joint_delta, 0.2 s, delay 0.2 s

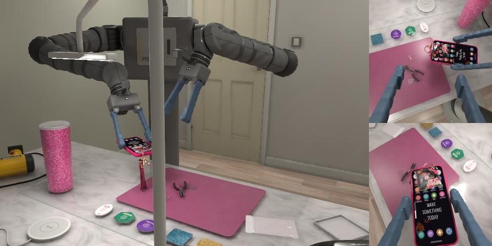R joints 83 24 -102 105 66 -59 -112, 565 66 137, 44 43 -79, 70 -71 0, 80. L joints 64 55 -58 114 -131 90 -18, 557 194 229, 35 -35 -87, -72 -70 -1, 106. Camera 1478 416 446, -95 -20 -25, -21 98 0

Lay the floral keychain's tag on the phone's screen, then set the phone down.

R501500500501500499501490 L500501501500501503498518
